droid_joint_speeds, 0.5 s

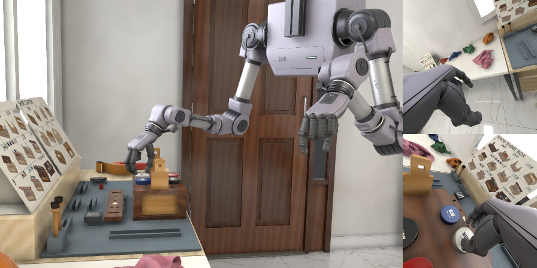R joints 0 15 103 14 -65 3, 484 -345 137, 0 1 -100, 100 1 0, 35, tips 15 25 123, 23 74 125, 5 75 124, -11 40 64, -27 38 58. L joints -8 15 142 11 -96 12, 379 300 293, 0 0 -100, -100 0 0, 38, tips 15 -10 124, 24 -82 125, 5 -44 74, -11 -40 66, -27 -38 59. Torso joints 584. Base. Camera 1228 884 438, -63 -77 -12, -77 63 2

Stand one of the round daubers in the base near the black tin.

[0.58, -0.36, -0.49, -0.15, -0.12, -0.37, 0.52, -0.002, -0.034, 0.006, 0.001, 0.014, 0.001, 0.000, 0.014, 0.004, 0.000, 0.000, 0.007, 0.000, -0.001, 0.002, 0.00, 0.00, 0.00, 0.00, 0.00, 0.00, 0.60, 0.000, 0.000, 0.000, 0.000, 0.000, 0.000, 0.000, 0.000, 0.000, 0.000, 0.000, 0.000, 0.000, 0.000, 0.000, 0.000, 0.000, 0.000, 0.000]
